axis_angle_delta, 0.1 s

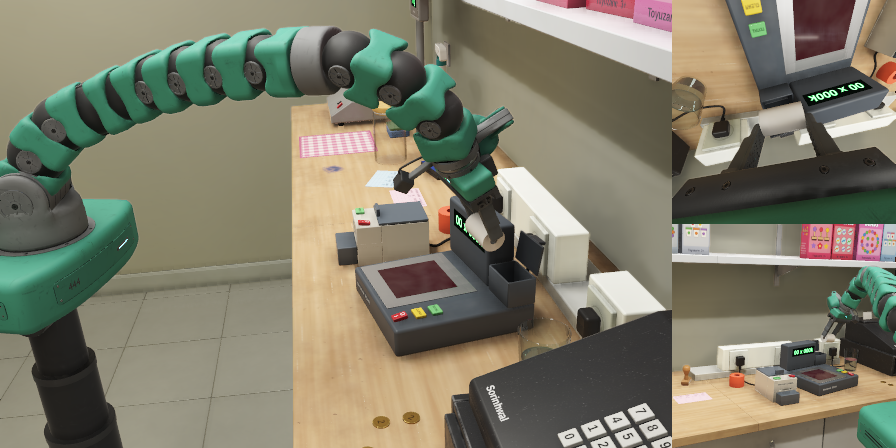R 821 6 197, 29 35 -89, -51 84 16, 56. Camera 846 -989 628, -23 89 -39, 97 22 -7

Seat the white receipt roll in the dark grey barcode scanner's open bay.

position: 3.0 0.4 -1.3; rotation: 0.21 -0.15 -0.97 4.1; gripper: 5.1
